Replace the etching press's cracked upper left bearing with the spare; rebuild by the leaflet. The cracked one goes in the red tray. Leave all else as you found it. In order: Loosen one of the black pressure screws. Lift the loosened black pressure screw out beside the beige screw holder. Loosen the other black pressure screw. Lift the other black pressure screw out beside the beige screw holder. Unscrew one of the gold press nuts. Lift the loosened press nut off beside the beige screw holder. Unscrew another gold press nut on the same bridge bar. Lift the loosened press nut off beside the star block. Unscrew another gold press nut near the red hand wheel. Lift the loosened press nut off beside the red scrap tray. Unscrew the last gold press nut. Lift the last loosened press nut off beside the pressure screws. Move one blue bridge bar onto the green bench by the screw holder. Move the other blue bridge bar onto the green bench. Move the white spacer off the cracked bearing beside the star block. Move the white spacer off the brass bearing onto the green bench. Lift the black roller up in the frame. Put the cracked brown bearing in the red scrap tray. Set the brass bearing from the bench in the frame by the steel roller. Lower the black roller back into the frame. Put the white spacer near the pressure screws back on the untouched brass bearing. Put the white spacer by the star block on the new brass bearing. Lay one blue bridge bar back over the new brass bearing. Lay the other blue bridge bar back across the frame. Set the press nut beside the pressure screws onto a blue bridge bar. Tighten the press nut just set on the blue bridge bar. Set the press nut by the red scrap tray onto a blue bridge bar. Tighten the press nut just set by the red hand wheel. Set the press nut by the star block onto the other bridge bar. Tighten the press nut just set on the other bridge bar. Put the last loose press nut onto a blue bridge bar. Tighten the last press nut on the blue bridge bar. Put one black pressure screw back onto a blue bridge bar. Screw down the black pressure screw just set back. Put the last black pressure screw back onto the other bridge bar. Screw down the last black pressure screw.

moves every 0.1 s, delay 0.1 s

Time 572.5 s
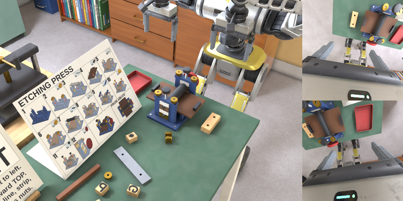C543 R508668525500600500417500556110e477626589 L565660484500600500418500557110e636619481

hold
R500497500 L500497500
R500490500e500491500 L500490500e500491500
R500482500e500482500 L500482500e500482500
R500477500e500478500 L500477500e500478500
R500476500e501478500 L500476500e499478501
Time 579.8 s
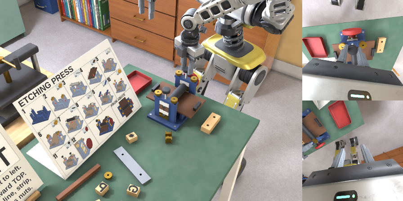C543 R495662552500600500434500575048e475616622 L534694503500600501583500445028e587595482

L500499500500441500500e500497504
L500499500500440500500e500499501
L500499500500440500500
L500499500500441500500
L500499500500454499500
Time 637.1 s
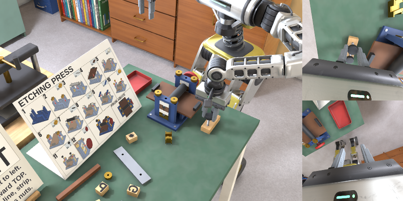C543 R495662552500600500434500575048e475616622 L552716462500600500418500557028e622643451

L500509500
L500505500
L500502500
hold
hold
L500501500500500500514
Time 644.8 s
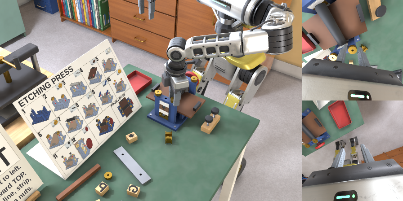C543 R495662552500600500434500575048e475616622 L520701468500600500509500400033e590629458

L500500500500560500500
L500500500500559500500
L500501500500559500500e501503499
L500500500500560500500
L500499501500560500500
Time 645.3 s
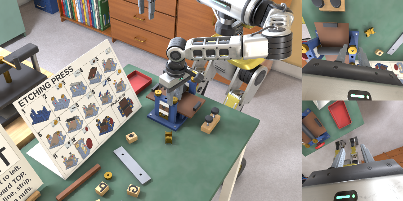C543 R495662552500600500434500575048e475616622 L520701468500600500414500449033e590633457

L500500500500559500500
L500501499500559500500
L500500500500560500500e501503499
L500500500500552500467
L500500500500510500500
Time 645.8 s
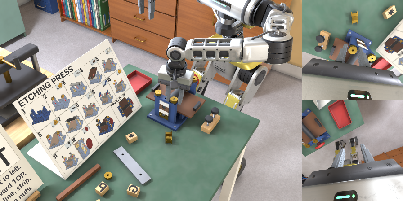C543 R495662552500600500434500575048e475616622 L520701468500600500415500553025e591636456

L500500500500465500500
L500500500500445500500
L500500500500441500500e499493502
L500500500500440500500
L500500500500441500500
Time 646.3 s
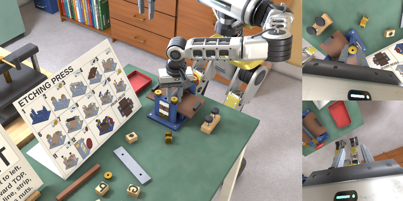C543 R495663552500600500434500575048e475616622 L520700468500600500406500465025e590634456

L501500500500441500500
L501500500500441500500e500492502
L501500500500441500500
L501500500500440500500
L501500500500440500500
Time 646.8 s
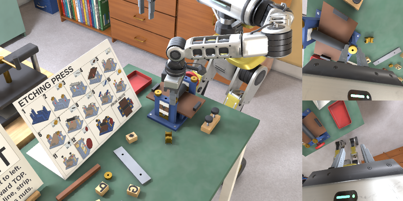C543 R495662552500600500434500575048e475616622 L520700468500600500490500400025e590630457

L501500500500441500500e499491503
L501500500500441500500
L501500500500441500500
L501500501500441500500
L501500501500441500500e499490504
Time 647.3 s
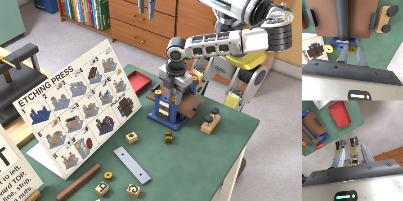C543 R495663552500600500434500575048e475616622 L520700468500600500585500447025e589627459

L501500501500441500500
L500500501500441500500
L500500501500441500500
L500500501500441500500
L500500501500440500500e497488507
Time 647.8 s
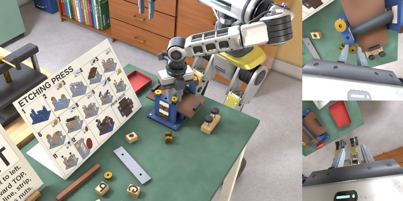C543 R495662552500600500434500575048e475616622 L520700468500600500585500552025e588622461

L500500501500444500500
L500500500500466500500
L500500500500488500500
hold
hold
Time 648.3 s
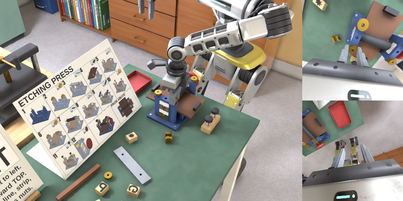C543 R495662552500600500434500575048e475616622 L520700468500600500546500589025e587619463

L500500501500525500510
L500500501500550500508
L500500500500559500500
L500500499500560500500
L500501499500560500500e502508496
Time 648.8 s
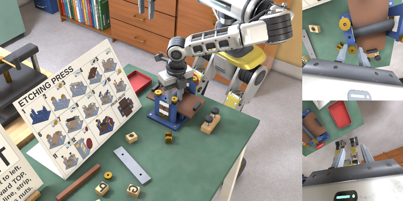C543 R495662552500600500434500575048e475616622 L520700468500600500599500516033e589623460

L500501500500559500500
L500500500500559500500
L500500500500560500500
L500500500500560501500
L500500500500559501500e502506497
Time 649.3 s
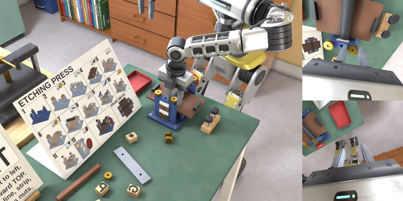C543 R495662552500600500434500575048e475616622 L520700468500600500566500425033e590628458

L500500500500559500500
L500500500500560500500
L500500499500560500500
L500500500500559500500e501503499
L500500500500559500500
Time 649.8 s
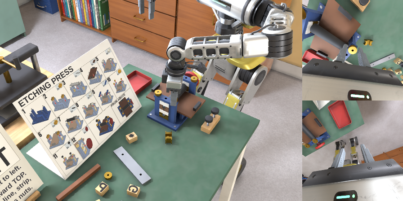C543 R495663552500600500434500575048e475616622 L520700468500600500462500407033e590631457

L500500500500560500500
L500500500500560500500
L500500500500559500500
L500500500500559500500e501503499
L500500500500560500500
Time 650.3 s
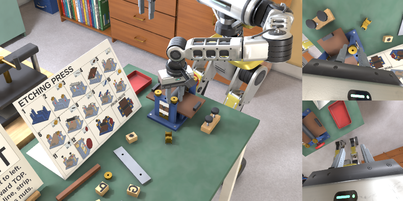C543 R495662552500600500434500575048e475616622 L520700468500600500400500494033e591634456

L500500500500560500500
L500501500500551500467
L500500500500510500500
L500500500500466500500e500495501
L500500500500444500500
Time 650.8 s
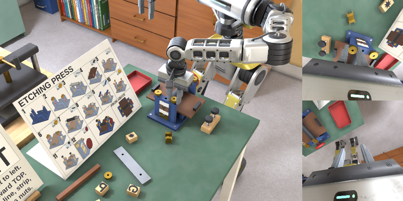C543 R495662552500600500434500575048e475616622 L520700468500600500406500534025e591636456

L500500500500440500500
L500500500500440500500
L500500500500441500500e499493502
L500500500500441500500
L500500500500440500500
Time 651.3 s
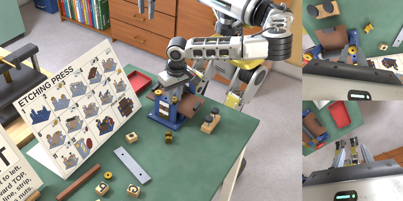C543 R495662552500600500434500575048e475616622 L520700468500600500437500422025e590633457

L500500500500440500500e499494502
L500500500500441500500
L500500500500441500500
L500500500500440500500e499491503
L500500500500440500500
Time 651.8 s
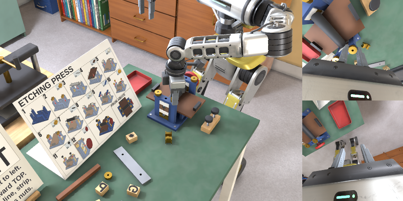C543 R495662552500600500434500575048e475616622 L520700468500600500532500405025e590629458

L500500500500441500500
L500500500500441500500
L500500500500440500500e499490504
L500500500500440500500
L500500500500441500500
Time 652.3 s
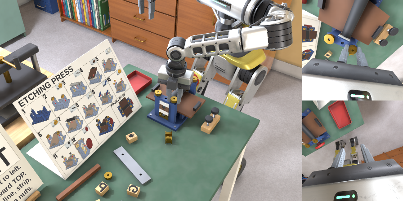C543 R495662552500600500434500575048e475616622 L520700468500600500599500487025e589625460

L500500500500441500500
L500500500500440500500e498488506
L500500500500440500500
L500500500500445500500
L500500500500465500500
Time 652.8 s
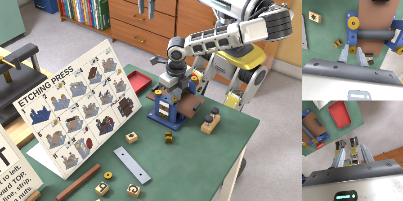C543 R495662552500600500434500575048e475616622 L520700468500600500557500582025e587619462

hold
hold
hold
L500500500500525500510
L500500500500550500508
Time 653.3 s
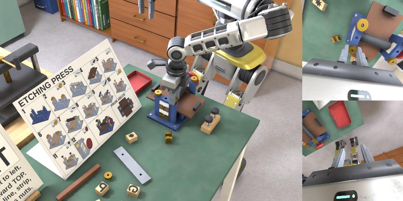C543 R495662552500600500434500575048e475616622 L520700468500600500568500573034e587620462

L500500500500559500500
L500500500500559500500
L500500500500559500500e503507496
L500500500500559501500
L500500500500560501500
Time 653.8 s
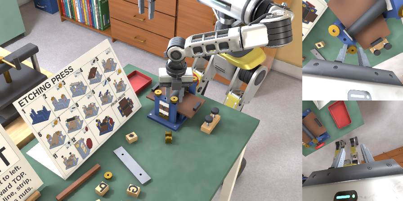C543 R495662552500600500434500575048e475616622 L520700468500600500598500482033e589625459

L500500500500560500500
L500500500500560500500
L500500500500559500500e501505498
L500500500500559500500
L500500500500560500500
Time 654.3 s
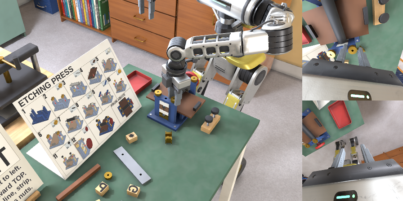C543 R495662552500600500434500575048e475616622 L520700468500600500527500404033e590629458

L500501500500560500500
L500500500500559500500
L500500500500559500500e501504499
L500500500500560501500
L500500500500560500500
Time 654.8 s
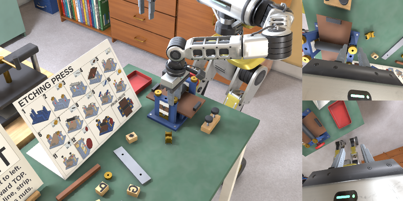C543 R495663552500600500434500575048e475616622 L520700468500600500418500443033e590633456

L500500500500559500500
L500500500500559500500e500503499
L500500500500560500500
L500500500500560500500
L500500500500551500467
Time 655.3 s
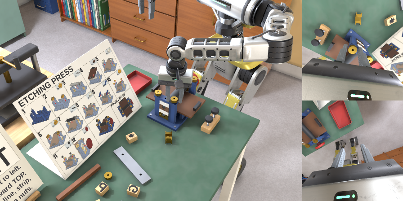C543 R495662552500600500434500575048e475616622 L520700468500600500408500539033e591636456

L500500500500510500500
L500500500500465500500e500496501
L500500500500444500500
L500500500500441500500
L500500500500440500500e499493502
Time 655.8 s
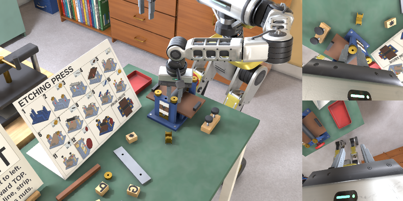C543 R495662552500600500434500575048e475616622 L520700468500600500402500479025e591635456

L500500500500440500500
L500500500500440500500
L501500500500441500500
L501500500500441500500e499492502
L501500500500440500500
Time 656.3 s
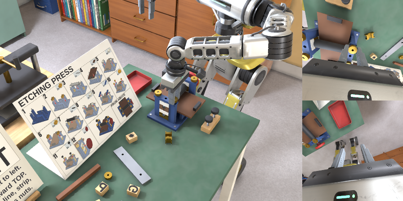C543 R495662552500600500434500575048e475616622 L520700468500600500465500406025e590631457

L501500500500440500500
L501500500501440500500e499492503
L501500500500440500500
L501500500500441500500
L501500500500441500500
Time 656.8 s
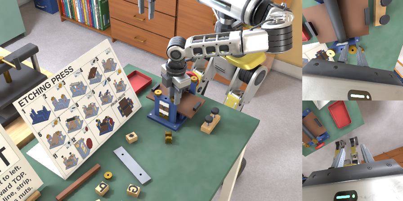C543 R495663552500600500434500575048e475616622 L520700468500600500577500436025e590627458

L500500500500440500500
L500500500500440500500e498491504
L500499500500440500500
L500499500500441500500
L500498500500441500500e498488506
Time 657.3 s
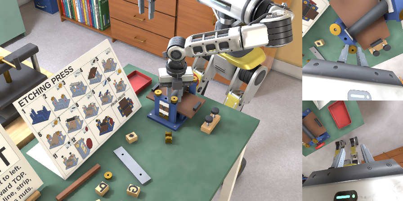C543 R495662552500600500434500575048e475616622 L520700468500600500595500531025e589623460

L500498501500440500500
L500499500500444500500
L500500500500465500500
hold
hold
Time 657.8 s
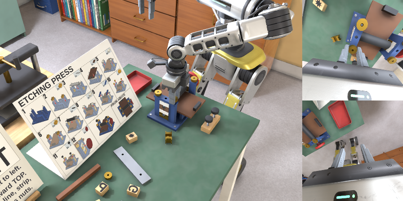C543 R495662552500600500434500575048e475616622 L520700468500600500547500588025e587619463

hold
L500492500
L500486500500504500500
L501486498500523500500
L503491497500544500500
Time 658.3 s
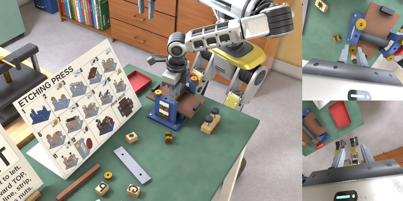C543 R495662553500600500434500575048e475616622 L520695468500600500560500580025e589618463

L506496494500554500500
L508499491500556500500
L509503489500556500500e511508493
L510507488500556500500
L512511486500556500500
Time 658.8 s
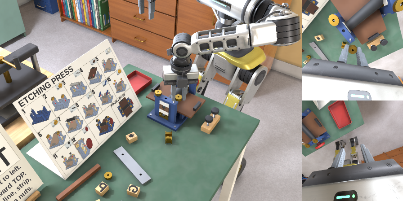C543 R495662552500600500434500575048e475616622 L525696462500600500598500479025e595623458

L513514485500556500500
L513518485500556500500
L512522486500556500500
L511526487500556500500e509516494
L510530488500556501500e507515495
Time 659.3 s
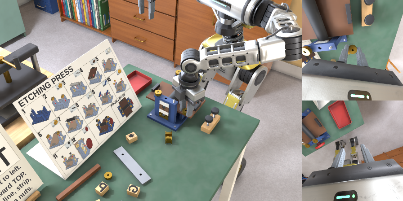C543 R495662552500600500434500575048e475616622 L531706455501600500540500408025e601633454

L509535489500556501500
L507538491499555500500
L504537494499549500500
L502532497500540500500
L501522499500524500500
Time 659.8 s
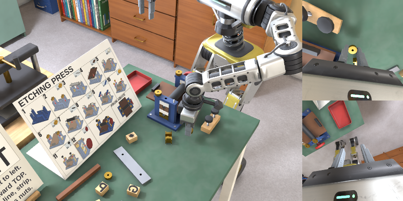C543 R495662552500600500434500575048e475616622 L535725451500600500450500413025e601643452

L501513500
L500506500
L500503500500500500500
L500501500
hold
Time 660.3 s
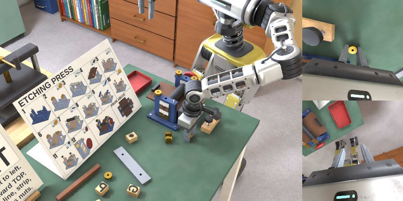C543 R495662552500600500434500575048e475616622 L535729451500600500443500418025e601645452

hold
L500501500500500500513
hold
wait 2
L500497501
L500493501
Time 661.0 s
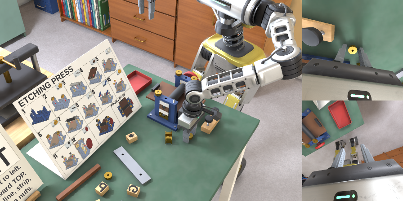C543 R495662552500600500434500575048e475616622 L535729451500600500443500418038e601645452

L500489500
L500485500
L498475501500512500500e502487501
L494461504500532500500e502482502
L489453511500546500500e497482503
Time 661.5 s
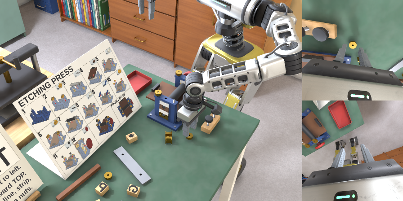C543 R495662552500600500434500575048e475616622 L533714452500600500421500439038e602640452

L482452517500553500500e490482505
L476458523500555500500e480484507
L471465527500556499500e473487509
L469472529500556499500e470492510
L468479530500556500500e468494512
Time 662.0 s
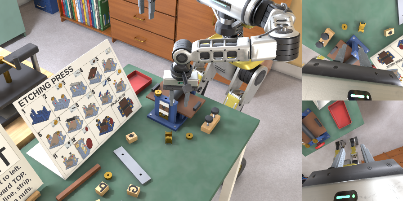C543 R495662552500600500434500575048e475616622 L520695465500600500404500527038e591632456

L469487528500555500500
L472494525500555500500
L478502520500556500500
L485509514500556500500
L491514508500543500500
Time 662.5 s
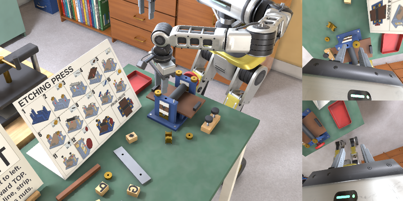C543 R495662552500600500434500575048e475616622 L507694477500600500476500597038e578634462

L496518503500521500500
L499517501
L501512500
L501507500
hold
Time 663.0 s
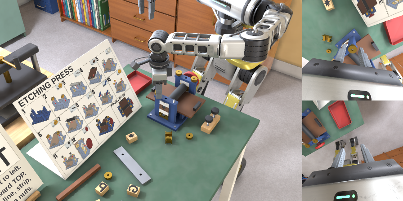C543 R495662552500600500434500575048e475616622 L506701478500600500494500600038e576638462

hold
hold
L500499500500500501462
Le501496500
L500500500500500500500
hold
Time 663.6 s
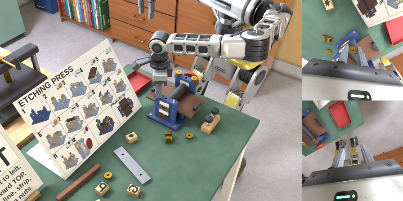C543 R495662552500600500434500575048e475616622 L506701478500600500494500600024e576637462

L500500500500487500500
L499500500500463500500
L499500500500447500500
L499500500500442500500
L499500500500441500500e498492503
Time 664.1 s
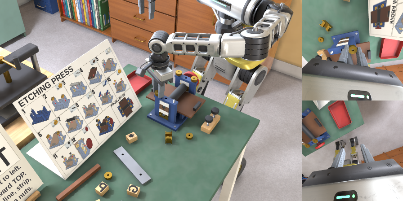C543 R495662552500600500434500575048e475616622 L506701478500600499432500573024e576637462

L500500500500441500500
L500500500500441500500
L500500500500441500500
L500500500500441500500
L500500500500441500500e499492503
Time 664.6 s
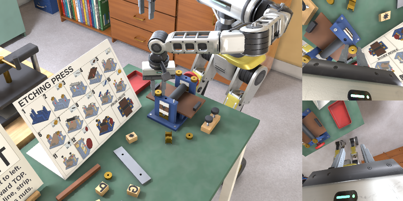C543 R495662552500600500434500575048e475616622 L506701478500600500408500462024e575633463

L500500500500441500500
L500500500500441500500
L501500500500441500500
L501500500500441500500e500490503
L501500500500441500500
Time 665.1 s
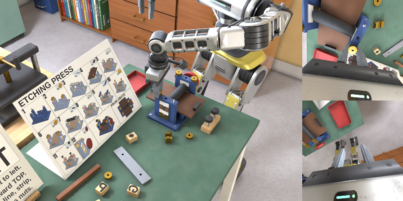C543 R495662552500600500434500575048e475616622 L506701478500600500482500402024e575629465

L501500500500441500500
L501500500500441500500
L501500501500442500500
L501500501500442500500e498489506
L501500501500441500500
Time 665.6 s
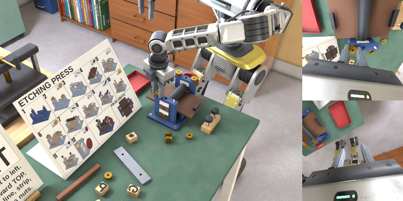C543 R495663552500600500434500575048e475616622 L506701478500600500580500440024e574624467

L500500501500441500500
L500500501500441500500
L500500501500441500500e499494504
L500500501500441500500
L500500501500441500500
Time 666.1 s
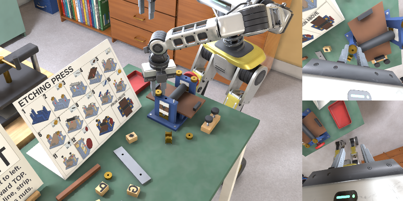C543 R495662552500600500434500575048e475616622 L506701478500600500589500545024e573620470

L500500501500442500500
L500500501500455500500
L499500501500478500500
L499500501500494500500
hold
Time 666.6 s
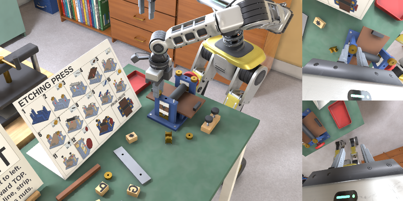C543 R495662552500600500434500575048e475616622 L506701478500600500545500589024e572617473

hold
L499500501500526500510
L499500501500550500508
L500500500500560500500
L500500499500560500500
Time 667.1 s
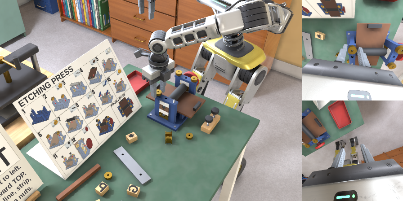C543 R495662552500600500434500575048e475616622 L506701478500600500587500549032e573620470

L500500499500559500500
L500500500500559500500
L500500500500560500500
L500500500500560500500
L500500499500559500500
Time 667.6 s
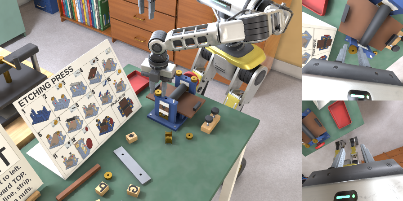C543 R495662552500600500434500575048e475616622 L506701478500600500582500443032e575627466

L500500499500559500500e502506497
L501500500500560500500
L500500500500560500500
L500500500500559500500
L500500500500559500500
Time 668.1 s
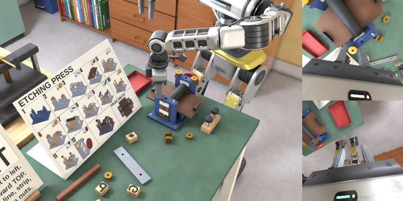C543 R495662552500600500434500575048e475616622 L506701478501600500485500401032e575631464

L500500500500560500500e501505498
L500501500500560500500
L500500500500559500500
L500500500500559500500
L500500500500560500500
